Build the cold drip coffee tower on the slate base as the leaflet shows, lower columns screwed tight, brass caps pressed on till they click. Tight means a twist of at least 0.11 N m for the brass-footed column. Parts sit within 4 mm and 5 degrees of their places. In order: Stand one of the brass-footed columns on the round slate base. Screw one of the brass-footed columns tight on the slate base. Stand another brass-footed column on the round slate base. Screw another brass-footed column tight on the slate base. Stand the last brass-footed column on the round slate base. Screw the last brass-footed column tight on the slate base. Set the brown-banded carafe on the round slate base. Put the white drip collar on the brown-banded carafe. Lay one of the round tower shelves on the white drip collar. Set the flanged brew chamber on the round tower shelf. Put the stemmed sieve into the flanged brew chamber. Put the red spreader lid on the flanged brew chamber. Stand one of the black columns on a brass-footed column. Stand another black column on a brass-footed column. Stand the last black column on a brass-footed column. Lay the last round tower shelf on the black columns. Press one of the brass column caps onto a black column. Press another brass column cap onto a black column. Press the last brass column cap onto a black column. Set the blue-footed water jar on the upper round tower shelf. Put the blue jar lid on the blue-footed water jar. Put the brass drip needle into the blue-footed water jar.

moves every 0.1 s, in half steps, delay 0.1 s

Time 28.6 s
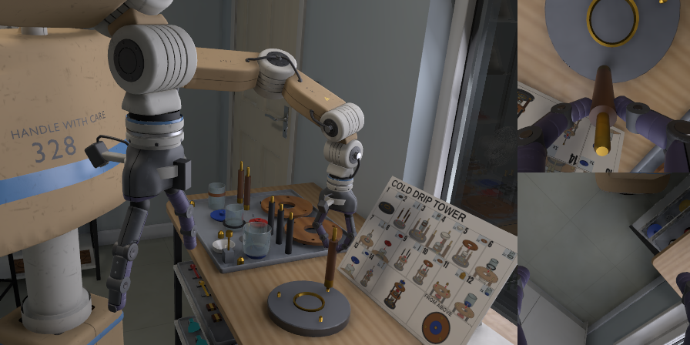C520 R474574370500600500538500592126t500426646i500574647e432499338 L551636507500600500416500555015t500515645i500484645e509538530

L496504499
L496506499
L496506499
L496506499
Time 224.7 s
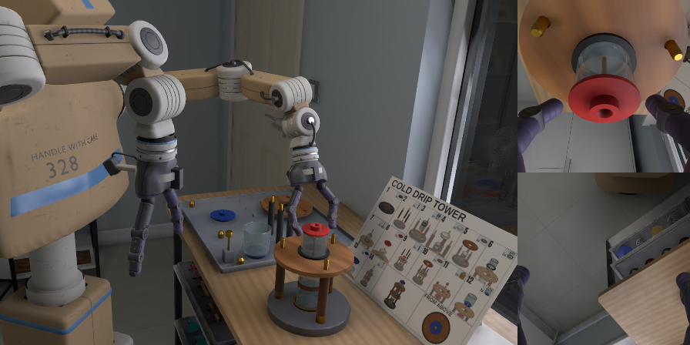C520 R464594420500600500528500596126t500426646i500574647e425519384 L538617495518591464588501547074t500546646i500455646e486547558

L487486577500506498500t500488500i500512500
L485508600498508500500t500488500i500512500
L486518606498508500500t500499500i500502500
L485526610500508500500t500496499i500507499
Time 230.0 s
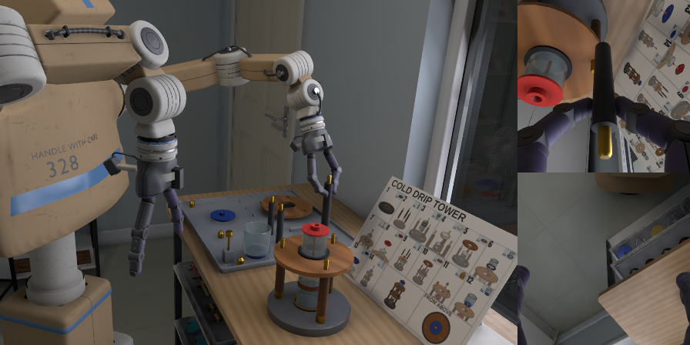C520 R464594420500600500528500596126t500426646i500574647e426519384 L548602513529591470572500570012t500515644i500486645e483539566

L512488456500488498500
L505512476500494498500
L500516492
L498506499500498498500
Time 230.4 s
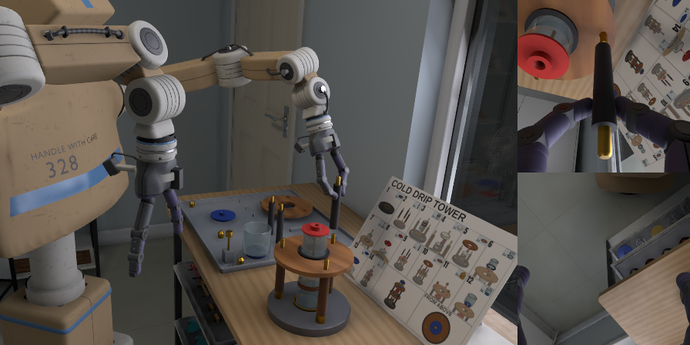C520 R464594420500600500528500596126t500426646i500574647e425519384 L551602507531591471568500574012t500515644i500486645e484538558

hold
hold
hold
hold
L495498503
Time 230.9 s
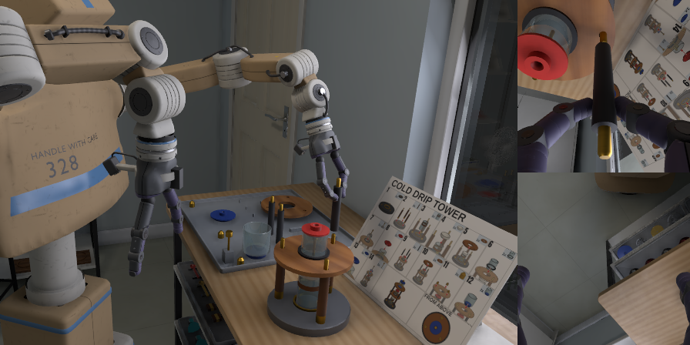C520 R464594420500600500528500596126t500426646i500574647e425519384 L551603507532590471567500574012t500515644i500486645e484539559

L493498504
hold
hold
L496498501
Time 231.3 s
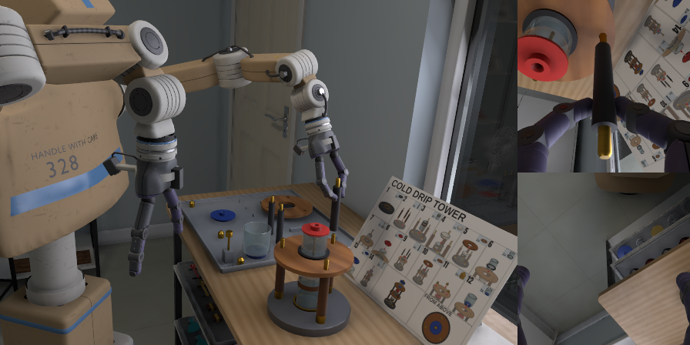C520 R464594420500600500528500596126t500426646i500574647e425519384 L551603507532590471567500574012t500515644i500486645e484539559

hold
L496500501500500502500
L498504499
L500506498
L498508499
L496508501
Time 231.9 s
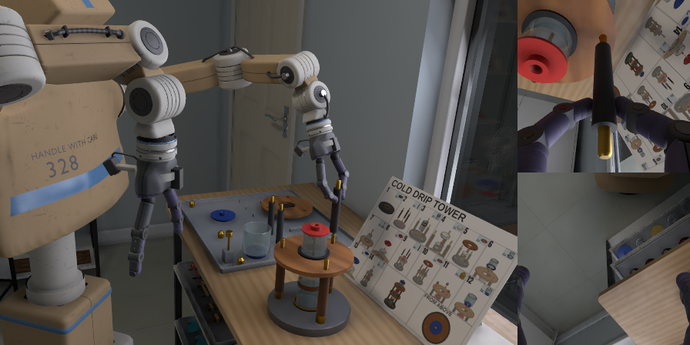C520 R464594420500600500528500596126t500426646i500574647e425519384 L551604507531591472567500574012t500515644i500486645e484540558

L496508501
L496506501
L496506501
L494508501
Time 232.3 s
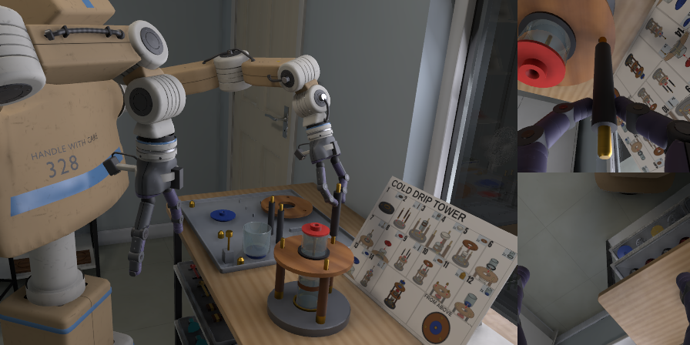C520 R464594420500600500528500596126t500426646i500574647e425519384 L551606507531591472567500574012t500515644i500486645e485541558

L494508499
L496508499
L496508499
L496508501
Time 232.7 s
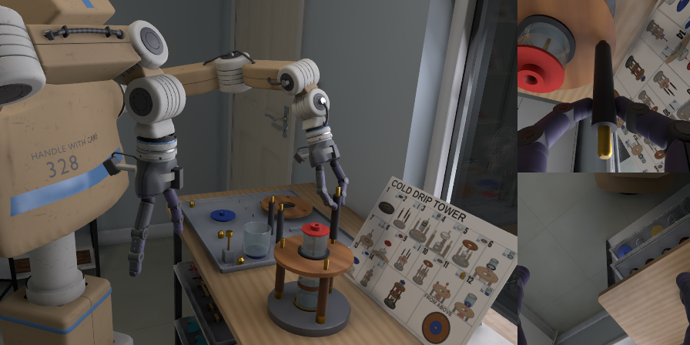C520 R464594420500600500528500596126t500426646i500574647e425519384 L551609507531591472567500574012t500515644i500486645e485543559

L496506501
L496506501
L494508501
L494508501
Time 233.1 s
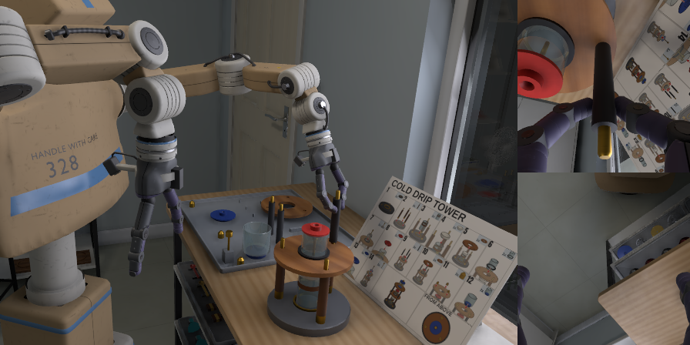C520 R464594420500600500528500596126t500426646i500574647e425519384 L551611507531591472567500574012t500515644i500486645e485543559

hold
hold
L496498501t500481491i500528486
L496496501t500493498i500510497
Lt500501500i500499500
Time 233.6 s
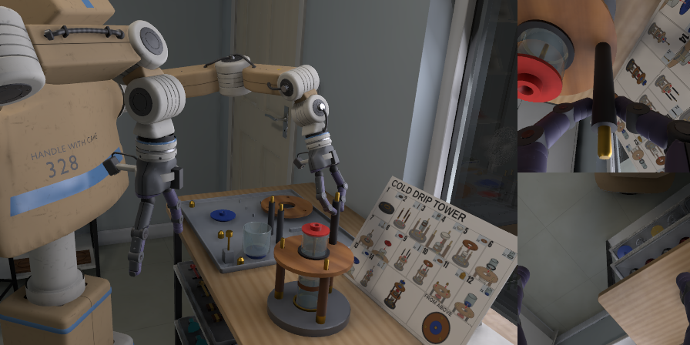C520 R464594420500600500528500596126t500426646i500574647e425519384 L551612507531591472567500574013t500515645i500486645e485544559

Lt500503500i500497500
Lt500503499
hold
L496492499t500504500i500495500
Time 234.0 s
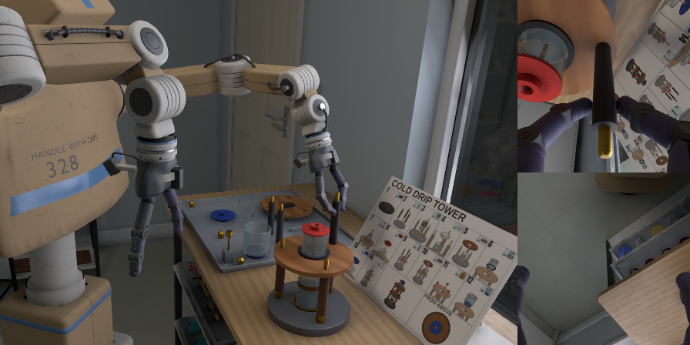C520 R464594420500600500528500596126t500426646i500574647e426519384 L551612507531591472567500574019t500519645i500483646e485544559

L496468499t500504501i500494500
L496440501t500504502i500494501
L495424503t500503501
L490430509500502500500
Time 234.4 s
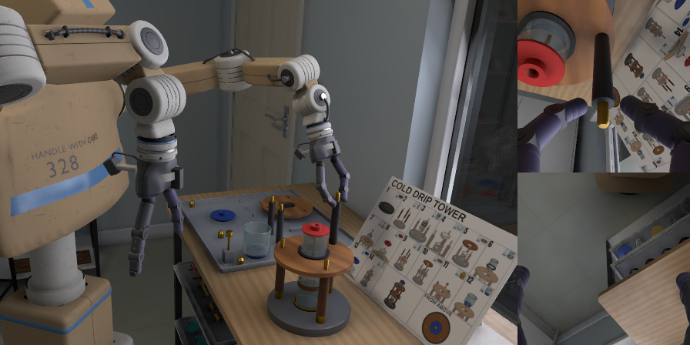C520 R464594420500600500528500596126t500426646i500574647e425519384 L551604507531591472567500574029t500523646i500477646e485541558

L484458528500506500500
L477490553500510500500t500501500i500499500
L469520577500516500500
L463536595500520500500
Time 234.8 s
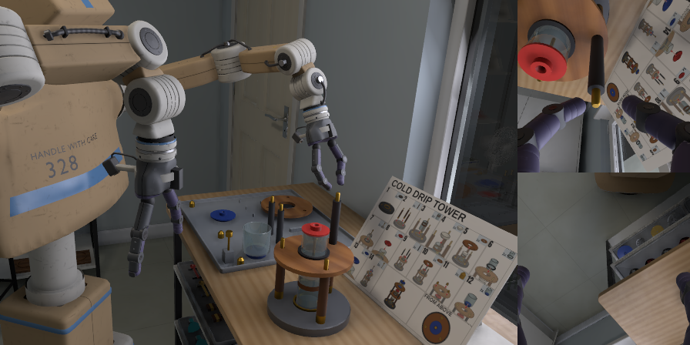C520 R464594420500600500528500596126t500426646i500574647e425519384 L547599517530591470572500570032t500525646i500476646e482537569

L458544602500522502500
L456546603500522502500e469522594
L456544601500522500500e464520584
L456544601500522500500e461526579
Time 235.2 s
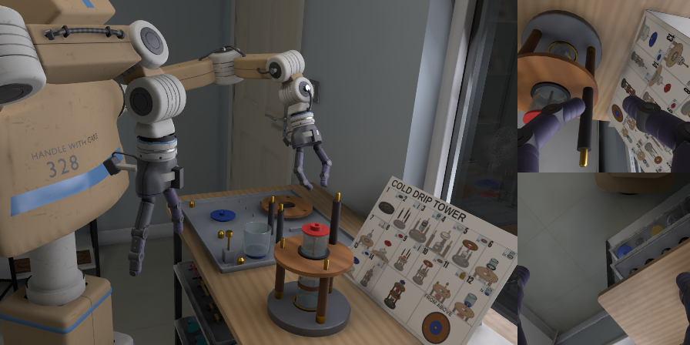C520 R465594420500600500528500596126t500426646i500574647e425519384 L540607535525591466581500559033t500525646i500476646e478542586

L457542598500522502500
L458544600500522502500
L460544600500522500500
L460544600500522500500
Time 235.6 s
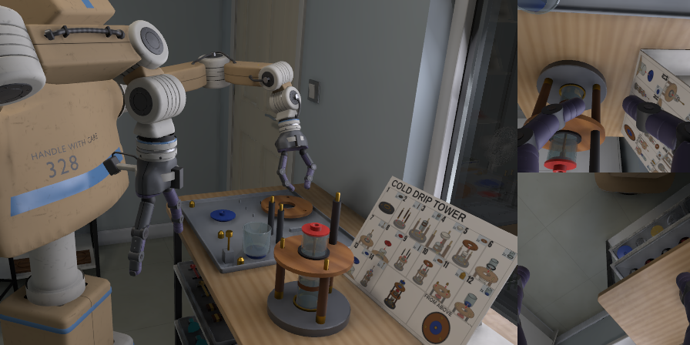C520 R464594420500600500528500596126t500426646i500574647e425519384 L532617556519591462589500546033t500525646i500476646e469547602

L459544598500520500500
L461544589500520500500
L472548564502514500500
L484546535502508500500
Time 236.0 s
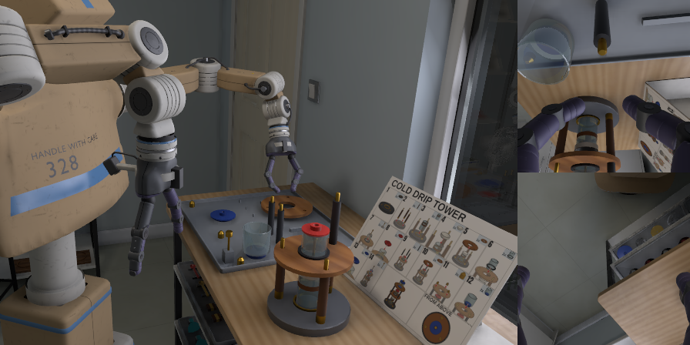C520 R464594420500600500528500596126t500426646i500574647e425519384 L524628577514590459595500532033t500525646i500476646e461553611

L491530512
hold
L498496499
hold
L498498499
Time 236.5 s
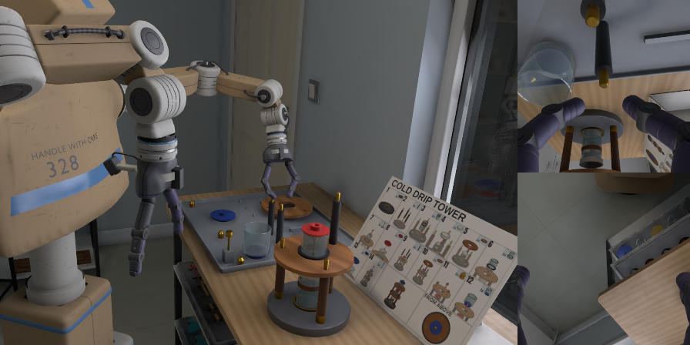C520 R464594420500600500528500596126t500426646i500574647e425519384 L523632578513591460595500531033t500525646i500476646e460554611

L498514499
L498530499
L498540499
L496542499
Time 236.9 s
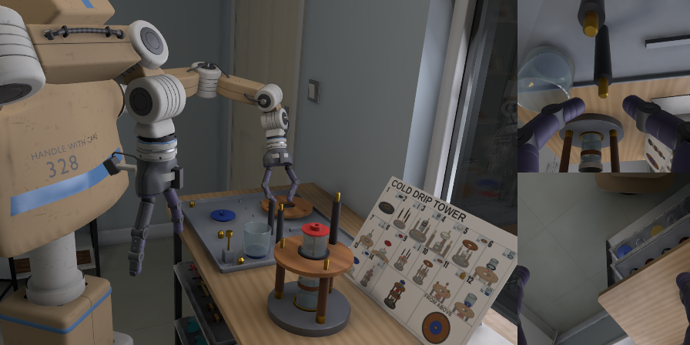C520 R464594420500600500528500596126t500426646i500574647e425519384 L523638579513591460595500531033t500525646i500476646e461556610

L496542499
L496542499
L498538499
L498530499t500496500i500505500
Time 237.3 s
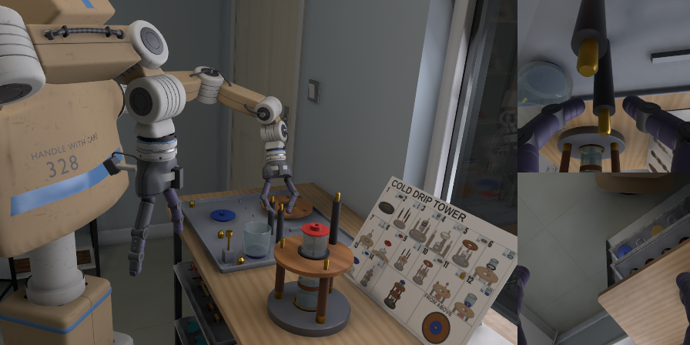C520 R464594420500600500528500596126t500426646i500574647e425519384 L523646579513591460595500530033t500525646i500476646e462559610

L498516499
Lt500496500
Lt500496500i500505500
Lt500496500i500505500
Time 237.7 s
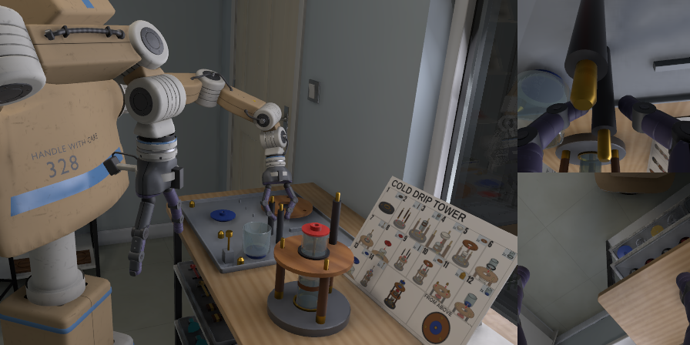C520 R464594420500600500528500596126t500426646i500574647e425519384 L523650579513591460595500531024t500521646i500480646e463561609

Lt500496500i500505500
Lt500496500i500505500
Lt500496499i500507498
Lt500486494i500522490
L497496497t500477488i500534480
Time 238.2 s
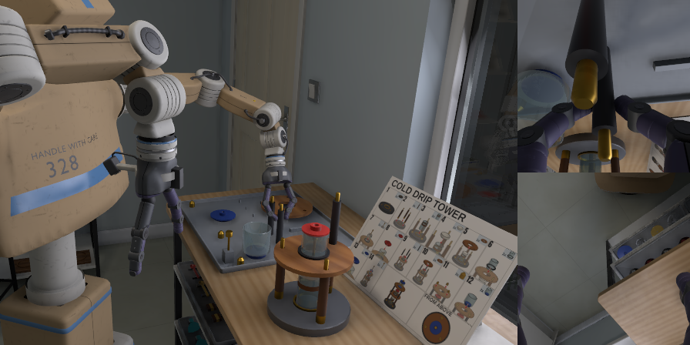C520 R464594420500600500528500596126t500426646i500574647e425519384 L523650579513591460595500531016t500517646i500484647e463561609

Lt500474486i500537477
Lt500474486i500537477
hold
Lt500475487
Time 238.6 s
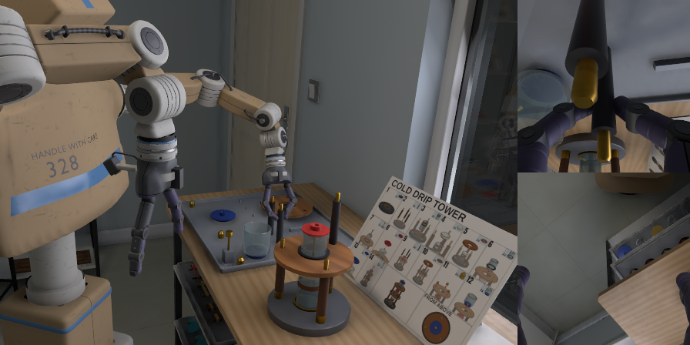C520 R464594420500600500528500596126t500426646i500574647e425519384 L523650578513591460595500531013t500515645i500486646e463561609

hold
L498482499
L497456497
L499428486500498500500
L501410469
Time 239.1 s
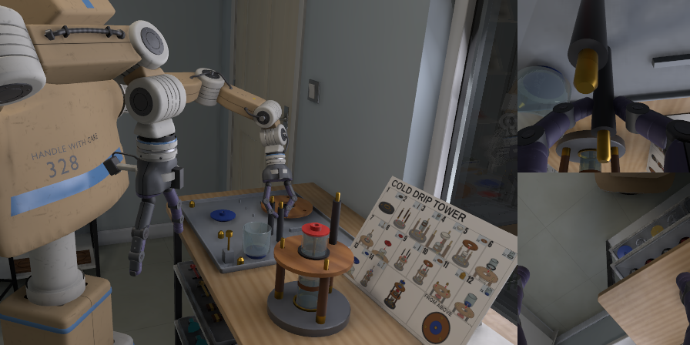C520 R465594420500600500528500596126t500426646i500574647e425519384 L524646578513591460595500531013t500515645i500486646e462560610

L506408447500496500500e508462490
L511418424500494500500
L514430410500492502500
L515436406499490502500
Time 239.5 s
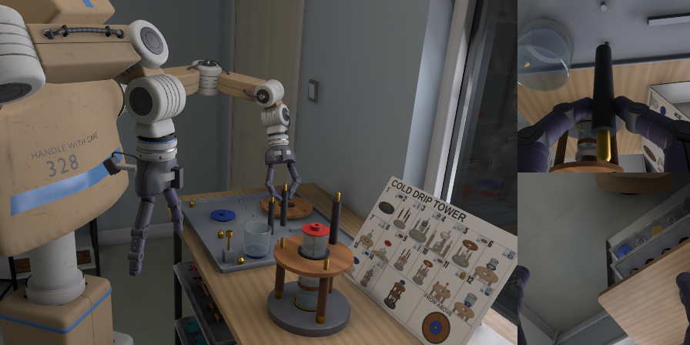C520 R464594420500600500528500596126t500426646i500574647e426519384 L526628566515591461594499535013t500515645i500486646e464552608

L513436407498492500500
L513436407500492500500
L513436405500492500500
L513436405500490500500
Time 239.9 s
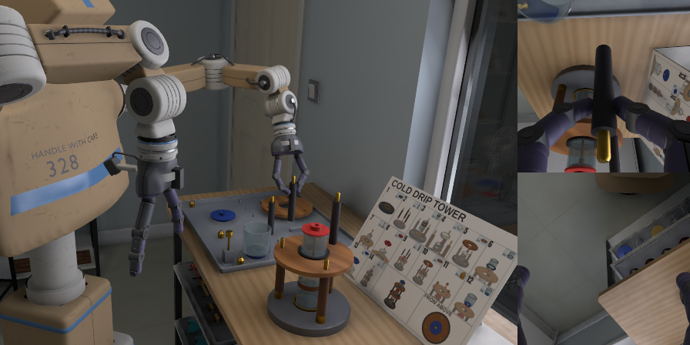C520 R465594420500600500528500596126t500426646i500574647e426519384 L529617550517591461592500540013t500515645i500486646e469548602

L514434402498490500500
L513438407500492500500
L513436407500492498500e531458421
L513436405500490498500e525456416
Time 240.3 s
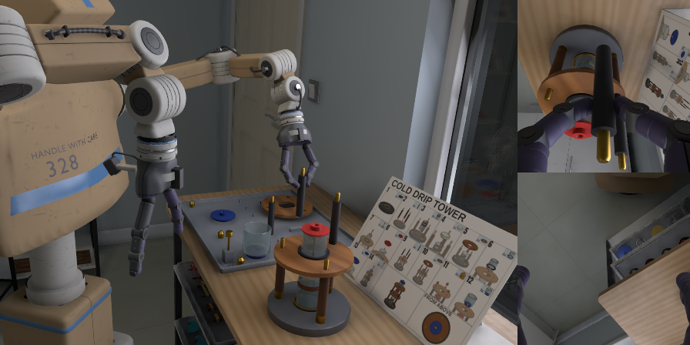C520 R465594420500600500528500596126t500426646i500574647e426519384 L533604530519591462589500546013t500515645i500486646e476542589

L513438405500490500500e519454407
L514440404500492500500e513452398
L514444402500492498500
L515454400500490498500
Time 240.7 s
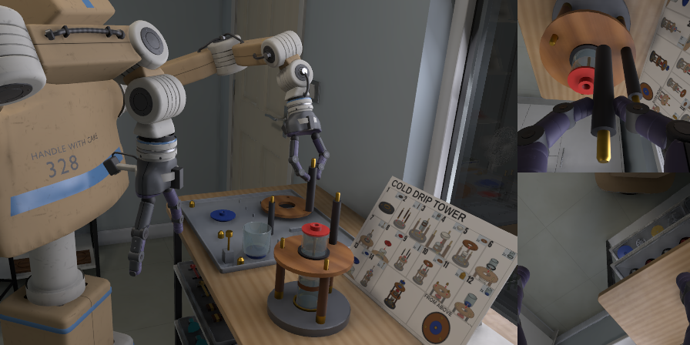C520 R464594420500600500528500596126t500426646i500574647e426519384 L536592511521591464586501551013t500515645i500486646e480532571

L515478396500490498500
L514504394500490498500
L513534405500490498500
L511556417500490498500
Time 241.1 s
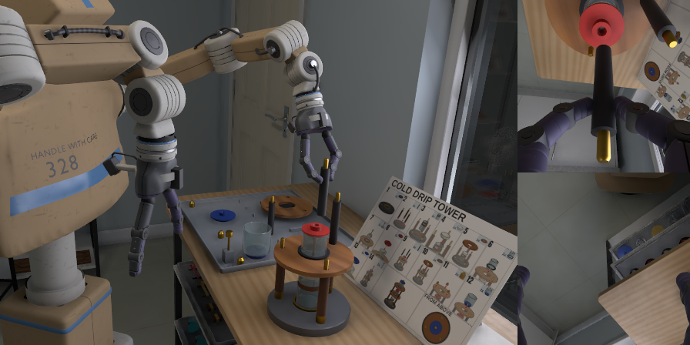C520 R464594420500600500528500596126t500426646i500574647e426519384 L540588487524591466582500558013t500515645i500486646e480530542

L509564442
L503562470500496498500
L500546492
hold
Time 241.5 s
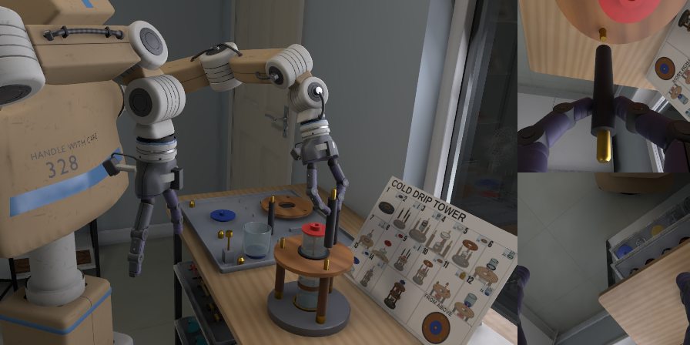C520 R464594420500600500528500596126t500426646i500574647e425519384 L543601476526591467579500561013t500515645i500486646e481538533

hold
hold
L495498503
hold
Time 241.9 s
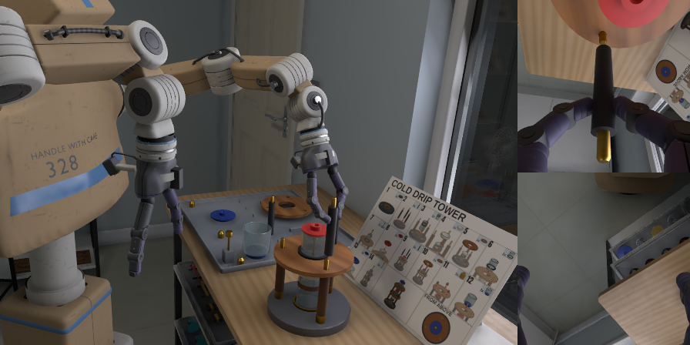C520 R464594420500600500528500596126t500426646i500574647e425519384 L543603476526591467579500561013t500515645i500486646e481538533

hold
L493500506
L494500508
L494500508
hold
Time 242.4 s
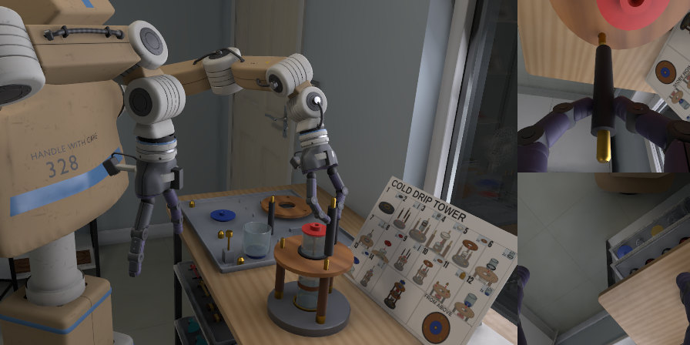C520 R464594420500600500528500596126t500426646i500574647e425519384 L543603477526591467579500561013t500515645i500486646e481538534

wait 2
L495500503
L495504503499500502500
L495508505497500503500
L495510503
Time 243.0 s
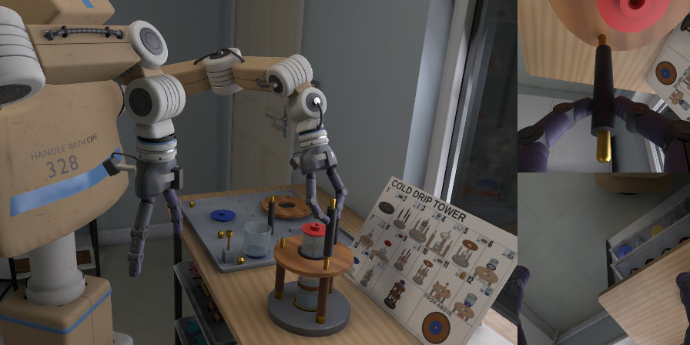C520 R464594420500600500528500596126t500426646i500574647e425519384 L543604477526591466579500561013t500515645i500486646e481539535

L495510503
L495508503
L495508503
L495508503
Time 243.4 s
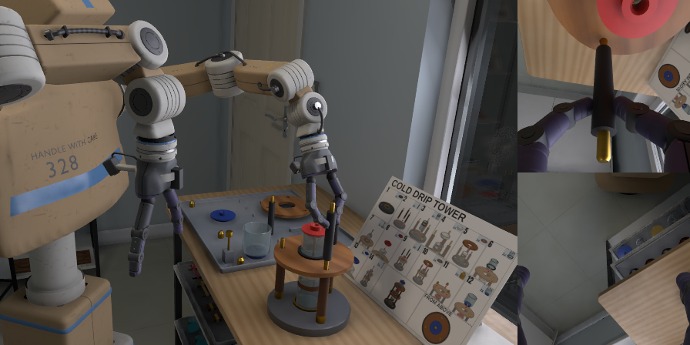C520 R464594420500600500528500596126t500426646i500574647e425519384 L543606477525590465579502561013t500515645i500486646e482540536

L495508503
L495510503
L497510503
L497508503
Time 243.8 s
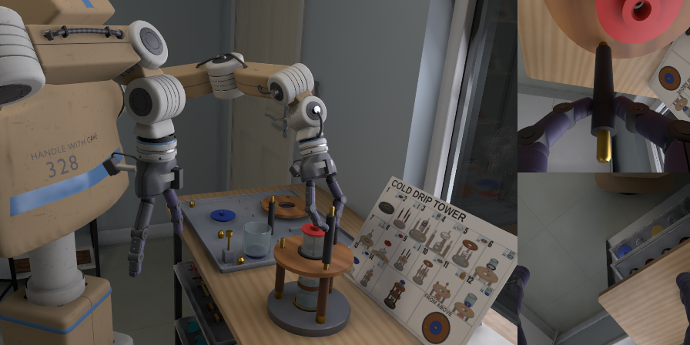C520 R464594420500600500528500596126t500426646i500574647e425519384 L542608477525590466579502561013t500515645i500486646e483542537

L494506501
L494508501
L495508503
L497508503
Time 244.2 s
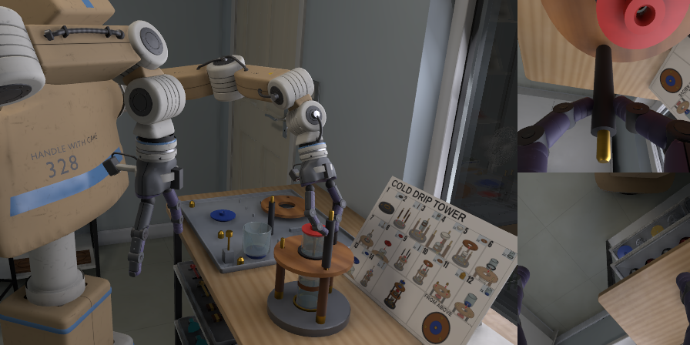C520 R464594420500600500528500596126t500426646i500574647e425519384 L542610477525590465579502561013t500515645i500486646e483543537

L497508503
hold
L495496503
hold
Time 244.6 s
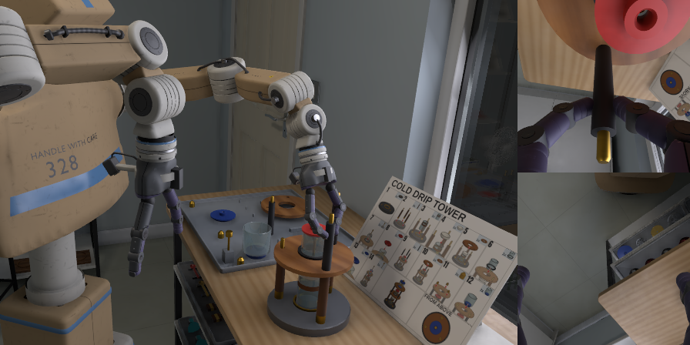C520 R464594420500600500528500596126t500426646i500574647e425519384 L543612477525590465579502561013t500515645i500485646e483544537

Li500538476
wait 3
Lt500478489i500535479
L495496503t500490496i500517493
Lt500501500i500499500
Lt500502500i500498500
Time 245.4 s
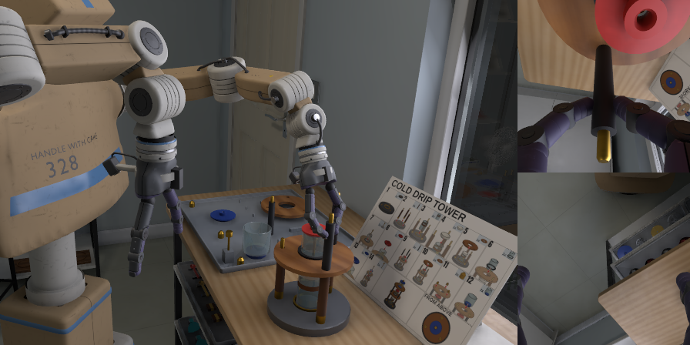C520 R464594420500600500528500596126t500426646i500574647e425519384 L543612477525590465579502561015t500516645i500485646e483544537

Lt500504500i500496500
hold
hold
Li500497500
Lt500501500
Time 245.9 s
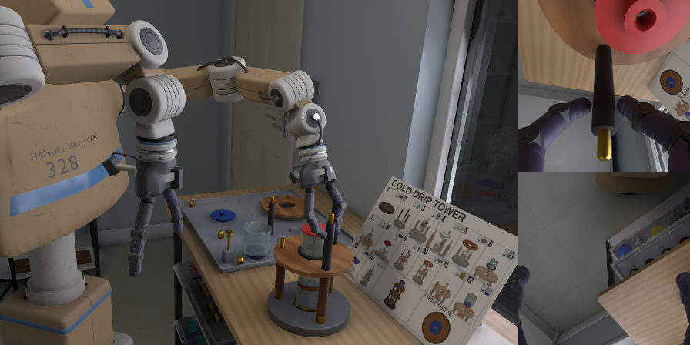C520 R464594420500600500528500596126t500426646i500574647e425519384 L543612477525590465579502561024t500520645i500480646e483544537

L496496501
Lt500502501
hold
L495498503
hold
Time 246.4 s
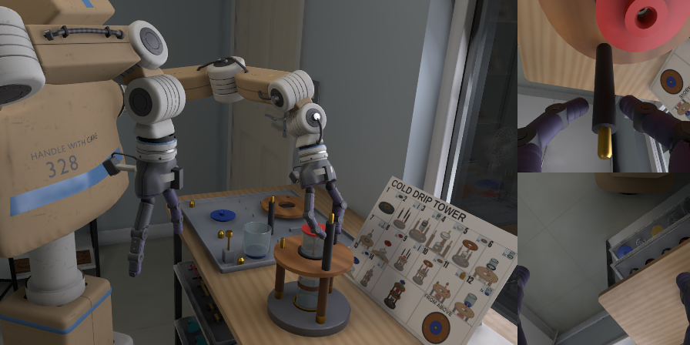C520 R464594420500600500528500596126t500426646i500574647e425519384 L543611477525590465579502561027t500522646i500479646e483543537

L495482503t500503500i500497500
L494456501
L494432510
L491422523500504500500
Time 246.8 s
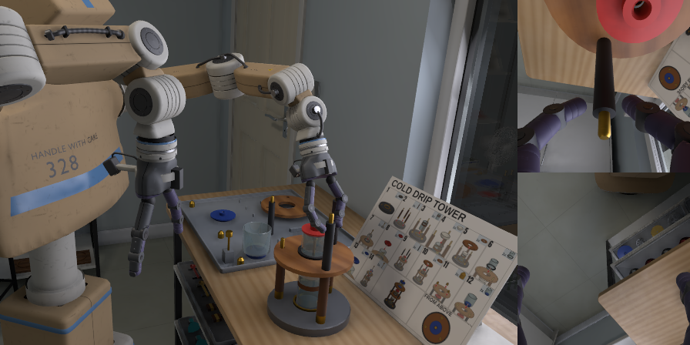C520 R464594420500600500528500596126t500426646i500574647e425519384 L543606477525590465579502561032t500525646i500477646e483541537

L485436551500506500500
L478474579500510500500
L475502604500512500500
L474518615500514500500
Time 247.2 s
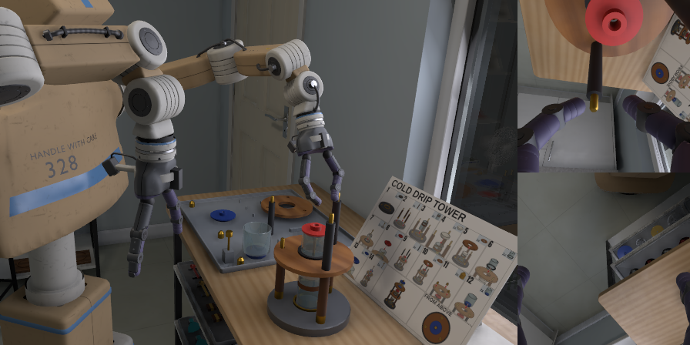C520 R464594420500600500528500596126t500426646i500574647e425519384 L540596488524590464582501557033t500525646i500476646e483535547

L474526615500516502500
L473530613500516502500
L472530609500514502500
L471530612502514501500
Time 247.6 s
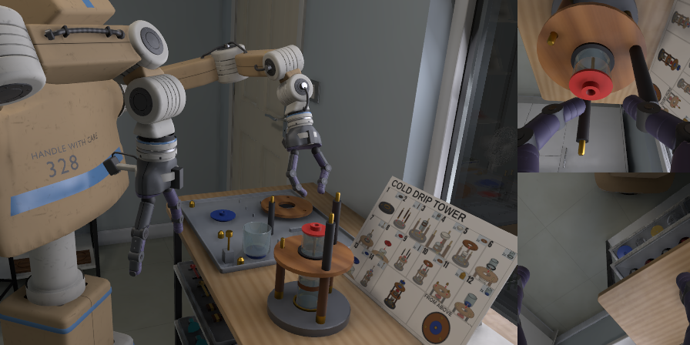C520 R464594420500600500528500596126t500426646i500574647e425519384 L535602511520590462587501549033t500525646i500476646e482538572

L472530609502514501500e469512579
L475530611500516500500e464514576
L474528609500516500500
L474530607500514500500
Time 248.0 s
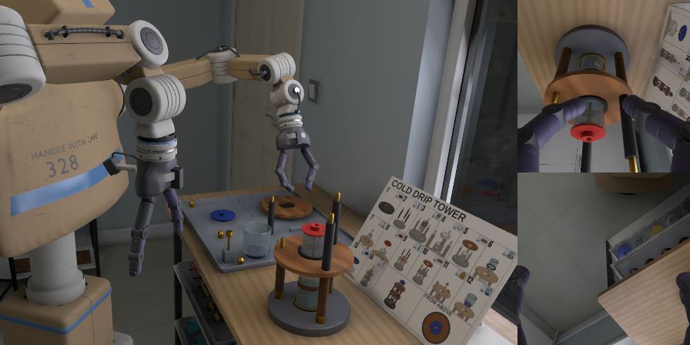C520 R464594420500600500528500596126t500426646i500574647e425519384 L529609537516590460593501538033t500525646i500476646e473543595

L474530607502514500500
L472530609502514501500
L474528607502514501500
L474528607500514500500
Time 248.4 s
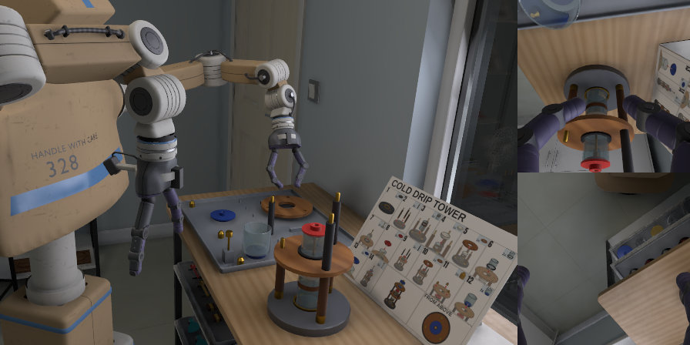C520 R464594420500600500528500596126t500426646i500574647e425519384 L524616560512591459596501528033t500525646i500476646e465547606

L475528604500514500500
L474530609502514500500
L475530604502514500500
L475534602502514500500
